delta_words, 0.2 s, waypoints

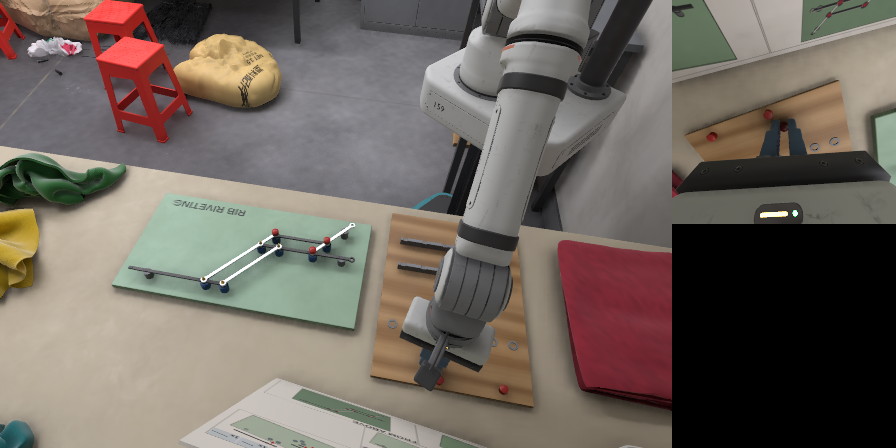R 160 628 250, 0 100 1, -90 0 43, 11. Base. Camera 650, 2 77 63, 100 -2 0

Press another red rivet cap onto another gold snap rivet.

R left 14 up 49 away 11 tipaway 0 close 11 B499500500
